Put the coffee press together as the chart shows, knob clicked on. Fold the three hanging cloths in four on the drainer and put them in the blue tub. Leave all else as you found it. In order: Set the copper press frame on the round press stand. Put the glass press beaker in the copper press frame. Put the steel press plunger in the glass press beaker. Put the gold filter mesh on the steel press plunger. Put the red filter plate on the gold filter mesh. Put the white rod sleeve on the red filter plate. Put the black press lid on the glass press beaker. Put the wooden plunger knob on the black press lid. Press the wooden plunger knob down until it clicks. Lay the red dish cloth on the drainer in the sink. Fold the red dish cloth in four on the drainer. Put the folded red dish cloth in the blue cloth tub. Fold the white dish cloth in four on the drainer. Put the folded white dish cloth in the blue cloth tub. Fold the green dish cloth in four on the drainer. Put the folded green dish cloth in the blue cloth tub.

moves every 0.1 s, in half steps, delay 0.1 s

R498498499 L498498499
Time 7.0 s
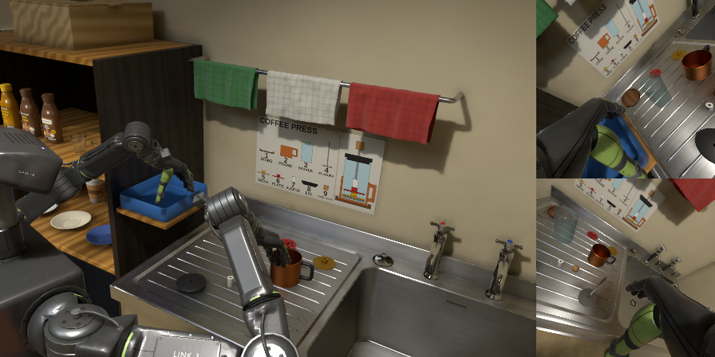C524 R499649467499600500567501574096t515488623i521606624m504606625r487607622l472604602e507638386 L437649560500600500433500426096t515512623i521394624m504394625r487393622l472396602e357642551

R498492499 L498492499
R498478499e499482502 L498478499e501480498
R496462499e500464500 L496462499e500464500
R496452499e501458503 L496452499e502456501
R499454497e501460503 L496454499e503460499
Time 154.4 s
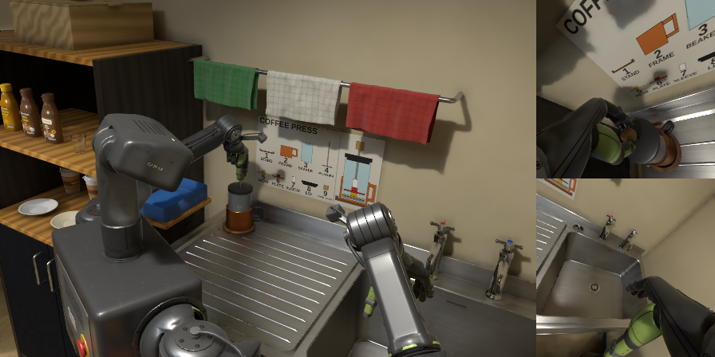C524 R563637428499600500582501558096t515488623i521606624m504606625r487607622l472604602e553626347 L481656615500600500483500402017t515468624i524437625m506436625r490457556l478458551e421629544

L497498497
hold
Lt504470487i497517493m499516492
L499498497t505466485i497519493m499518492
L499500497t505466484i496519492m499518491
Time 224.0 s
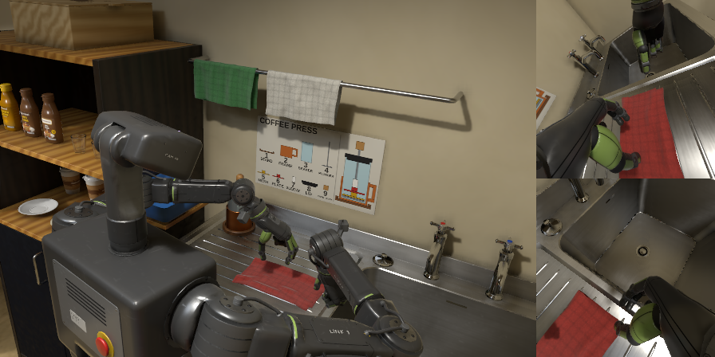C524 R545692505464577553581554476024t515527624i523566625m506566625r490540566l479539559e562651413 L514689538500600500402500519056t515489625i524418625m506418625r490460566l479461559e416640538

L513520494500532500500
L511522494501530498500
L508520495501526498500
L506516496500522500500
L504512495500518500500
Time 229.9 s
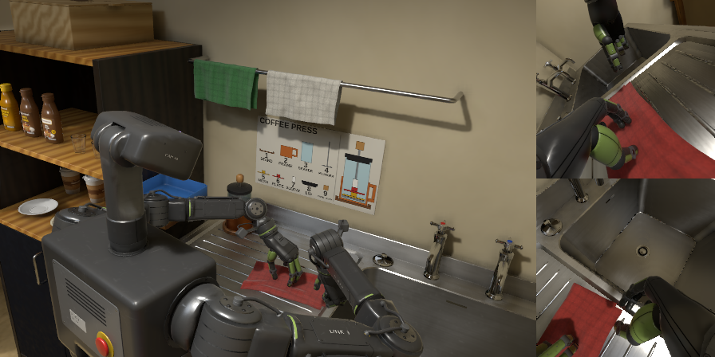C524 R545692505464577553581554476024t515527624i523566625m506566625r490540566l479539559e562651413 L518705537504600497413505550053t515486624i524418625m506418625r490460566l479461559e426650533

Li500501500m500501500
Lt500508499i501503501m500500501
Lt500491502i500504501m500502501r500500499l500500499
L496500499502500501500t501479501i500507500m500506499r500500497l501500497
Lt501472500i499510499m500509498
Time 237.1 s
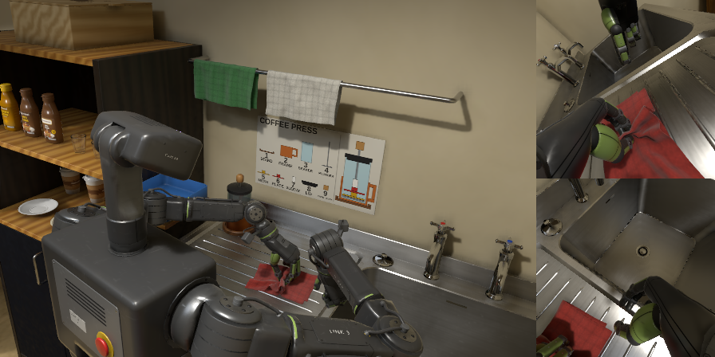C524 R545692505464577553581554476024t515527624i523566625m506566625r490540566l479539559e562651413 L520705537501600500405501532000t516461622i523446624m507446624r490458558l478459553e424649534

Lr499499498
Lt502479491i498512495m499512495l500500499
Lt503478491i498513495
hold
Lt502477490m500511494
L496502500t502476490i498513495m500512494
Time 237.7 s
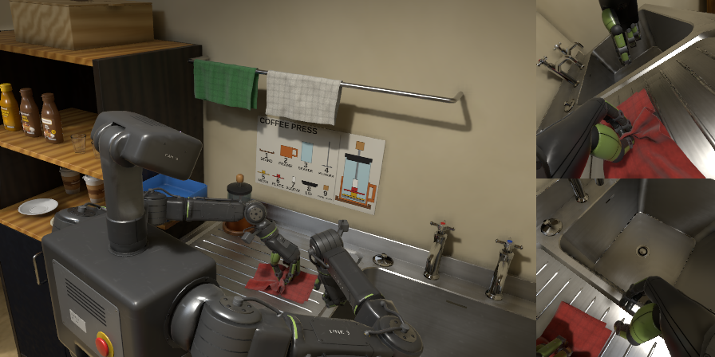C524 R545692505464577553581554476024t515527624i523566625m506566625r490540566l479539559e562651413 L520705537501600499405501532000t516462623i523447625m505448624r489457556l478458551e424649534

L496496500
L498488499
L498480499t502475489i496514494m499512493e503484503
L497472497m499512493
L497470497
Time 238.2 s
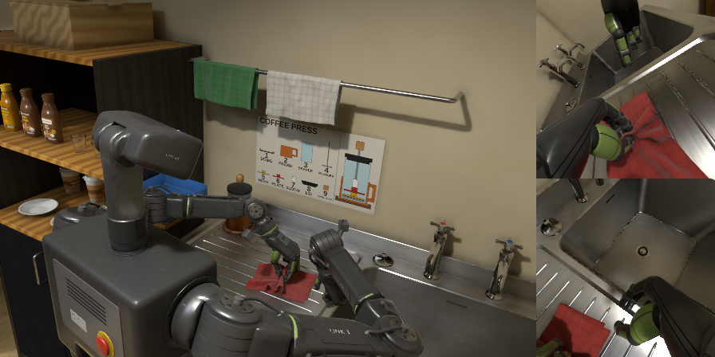C524 R545692505464577553581554476024t515527624i523566625m506566625r490540566l479539559e562651413 L519702537501600500405501533000t516462623i523447625m502451623r489457556l478458551e424646535

L499470497m503509495
L498470499
L498470499
L498472499499500502500t501475489i497515494m498510495
L499472497
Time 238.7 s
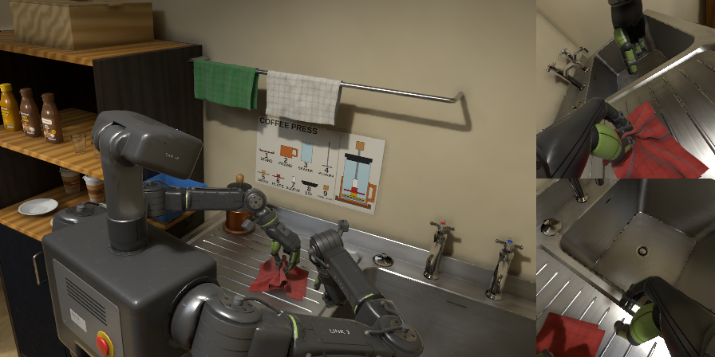C524 R545692505464577553581554476024t515527624i523566625m506566625r490540566l479539559e562651413 L519694537500600499405500533000t518462623i524448626m508451624r489457556l478458551e424643536

L499474497t500474489m497511494
L499478497i495515494
L498486499t500473488
Lm500511494
hold
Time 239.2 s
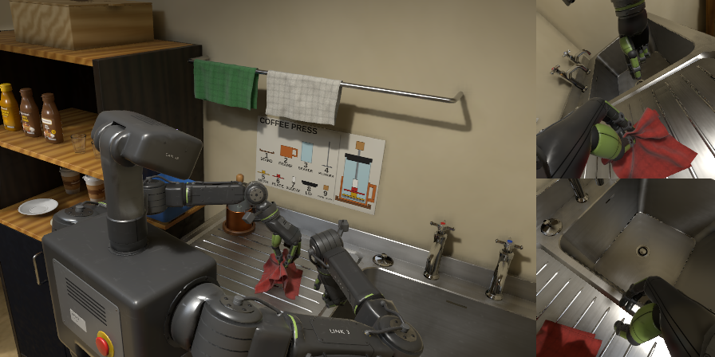C524 R545692505464577553581554476024t515527624i523566625m506566625r490540566l479539559e562651413 L519690537500600499405500533000t518462624i524448626m504452624r489457556l478458551e424641536

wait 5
Ri500501500
Rt500495501i500508502m499495497
Rt499482503i497521503m499483483
Rt500470501i495529501m499477464
Rt500469497i495528496m500484461
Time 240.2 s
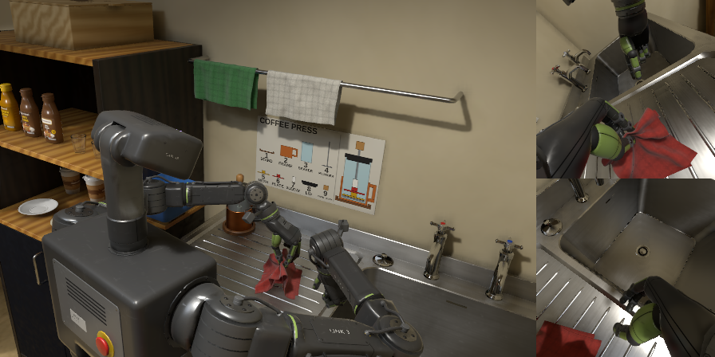C524 R545692505464577553581554476038t515514627i522583628m506552612r490540566l479539559e562651413 L519690537500600499405500533000t518462624i524448626m504453624r489457556l478458551e424641536

Rt500479496i495517496m500495474
Rt500490497i496508497m501501486
hold
hold
hold
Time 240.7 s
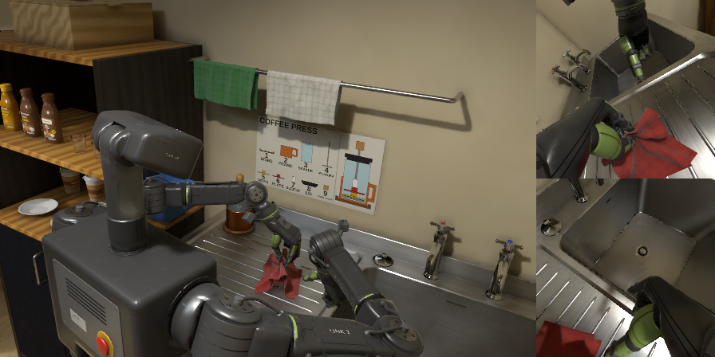C524 R545692505464577553581554476069t515488623i515603625m506543575r490540566l479539559e562651413 L519690537500600499405500533000t518462624i524448626m504453624r489457556l478458551e424641536

hold
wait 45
R499498502501494496500t500513502i500494501
R499496504505488493500t500516502i500489501
R500496506507482492500t500508501i500491500
R499496508508478490500t500504500
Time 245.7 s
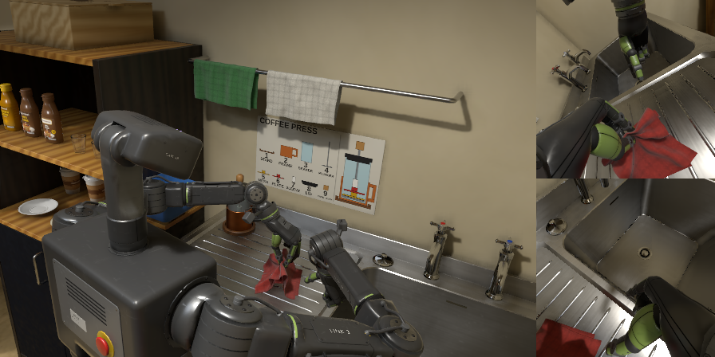C524 R545692506463577552584552483052t515501625i515591627m506543575r490540566l479539559e562651412 L519690537500600499405500533000t518462624i524448626m504453624r489457556l478458551e424641536

R500496511511476489500t500503500i500501499
R499496513511474487500t500502500m500500499
R499498513512470485500t500507500i500495500m500500498r500500499l500500499
R499498513512470485500t500502500i500498500m500500499r500501500l500500501
R500496511512470485500t500507500i500493500m500500499r500500499l500500499
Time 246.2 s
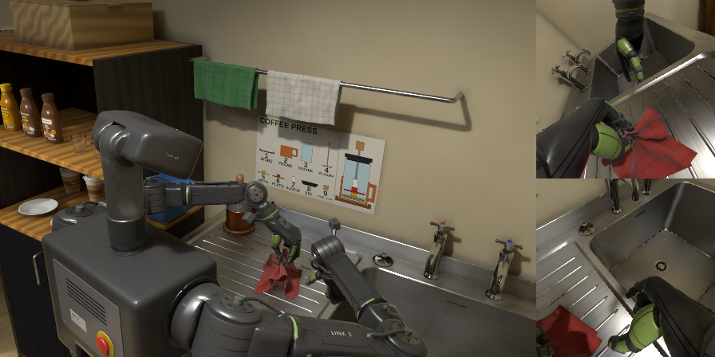C524 R545692510459576550590542510044t515506625i515588626m506544573r490540565l478539559e563651409 L519690537500600499405500533000t518462624i524448626m504453624r489457556l478458551e424641536

R499496513511470487500t500498500i500502500m500500501r500500501l500500501
R499496513511470487500
R499496513512470485500
R499496513512470485500
R499496513513470488500
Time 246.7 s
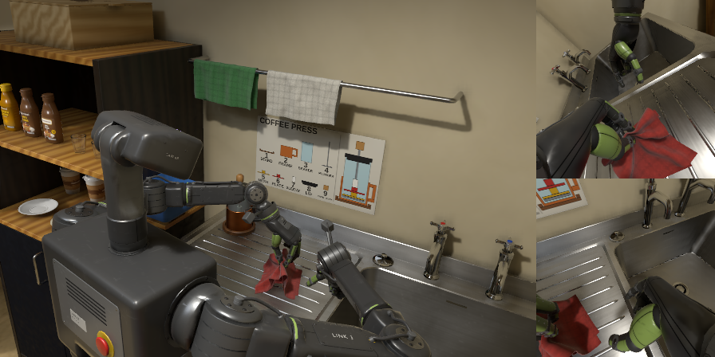C524 R545691513455577546587527540046t515505625i515589626m506544574r490540566l478539560e564651406 L519690537500600499405500533000t518462624i524448626m504453624r489457556l478458551e424641536

R499496513513470488500
R501496513512470485500
R499496513512470485500
R499496513511472487500
R496498516511472487500
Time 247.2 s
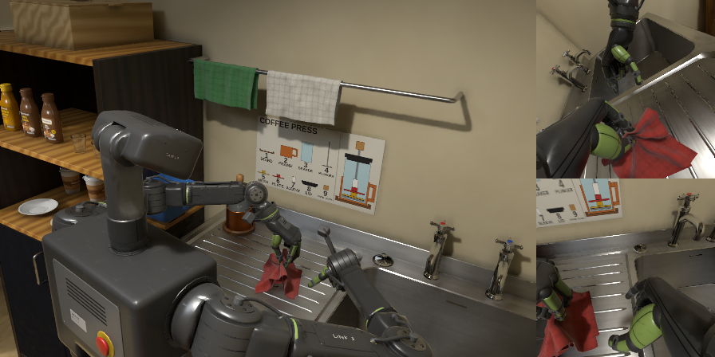C524 R546691517452578541574511566046t515505625i515589626m506544574r490540566l478539560e564650405 L519690537500600499405500533000t518462624i524448626m504453624r489457556l478458551e424641536

R492500520511470487500
R483508528508468490500
R477514538504466495500
R469518546503466499500
R466522549501466498500
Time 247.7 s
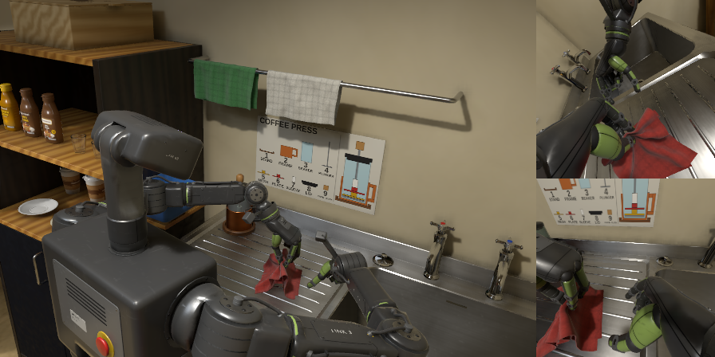C524 R542693525447579531551501586046t515505625i515589626m506544574r490540566l478539560e562650414 L519690537500600499405500533000t518462624i524448626m504453624r489457556l478458551e424641536

R467522545501468498500
R469520535500472500500 L496498499
R471520525500480500500
R472520521501490498500
R477518515501496498500
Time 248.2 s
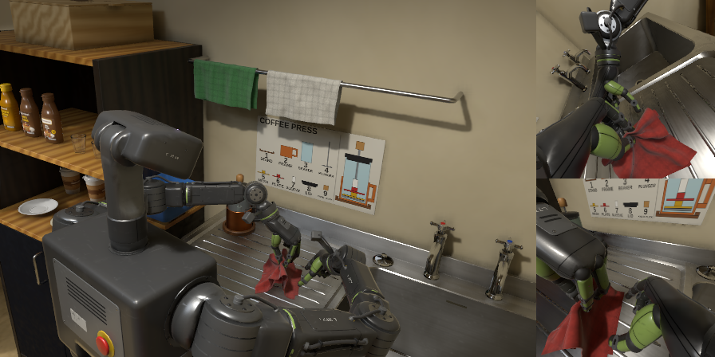C524 R534699535441579517529501596046t515505625i515589626m506544574r490540566l478539560e555654427 L519690537500600499405500533000t518462624i524448626m504453624r489457556l478458551e424641536

R482516508
R489510502
hold
hold
hold
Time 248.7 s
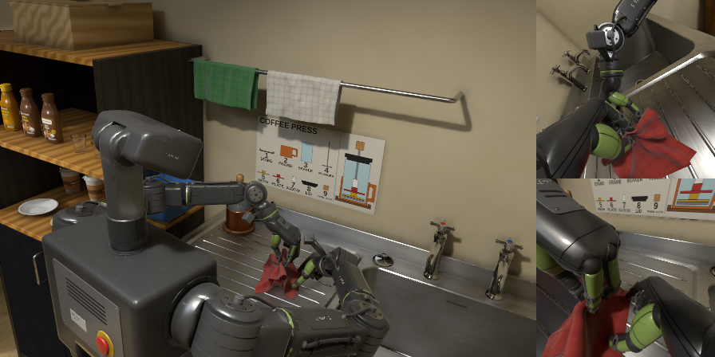C524 R530703538441579517527500596046t515505625i515589626m506544574r490540566l478539560e552657430 L519690537500600499405500533000t518462624i524448626m504453624r489457556l478458551e424641536

R497500497
R494504498502500501500 L499498497
R494508498
R494508500
R494506500
R493508497t499505500i500496500m500500499r500500499l501500499
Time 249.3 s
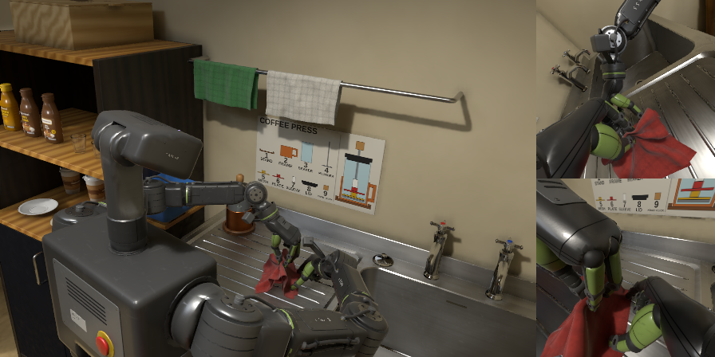C524 R529705538441579517527499596047t516504625i515589626m506544574r490540566l478539560e551658430 L519690537500600499405500533000t518462624i524448626m504453624r489457556l478458551e424641536

Rt499510500i500491500m500500497r500500497l501500497
Rt499511500i500490500
Rm500500497r500500497l501500497
Rt498505499i500495499m500500497r500500497
Rm500500497r500500497l500500498
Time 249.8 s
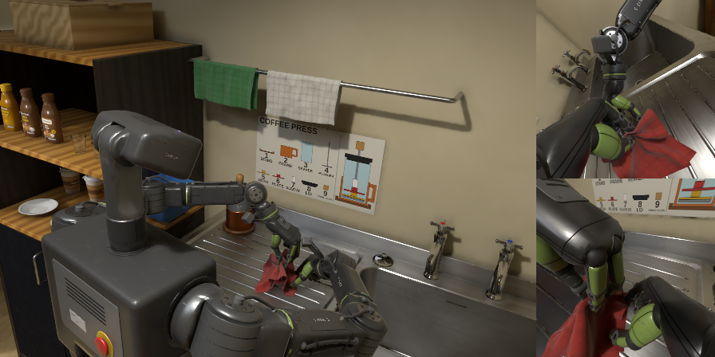C524 R529705538441579518527499596034t518514625i516581626m506544571r490540563l479539557e551658430 L519690537500600499405500533000t518462624i524448626m504453624r489457556l478458551e424641536

R500506494 L499500497
R507506488498502499500t497496501i499504501m500500501r500500501l500500501 L501504498
R515504484498504499500t497489501i499510501m500500505r500501504l500500503 L501506498
R518502481500504500500t497487500i499512500m500500506r500500504l500500503 L501510496
R519504479500504500500t497489499i499510499r500500503l500500503 L501512496
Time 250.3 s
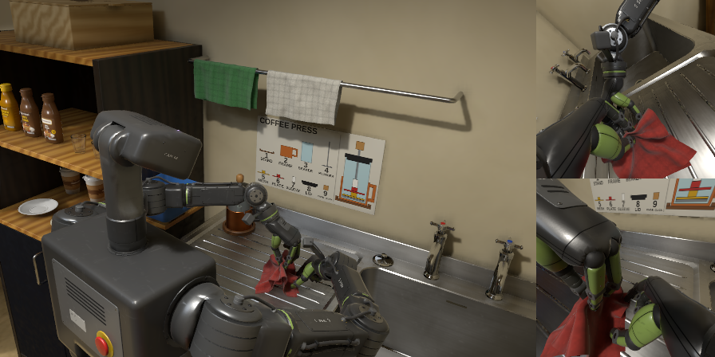C524 R531705536441579518529499596040t517509625i516585626m506543572r490540563l479539557e553658428 L519692537500600499405500533000t518462624i524448626m504453624r489457556l478458551e424642536

R519502479498506499500t497492499i499507499r500500502 L501514496
R519502478499506497500 L503514497
R519502479501504498500t497495500 L503516497
R519502479500504500500t496497500 L501516496
R518502481500504500500 L501516496
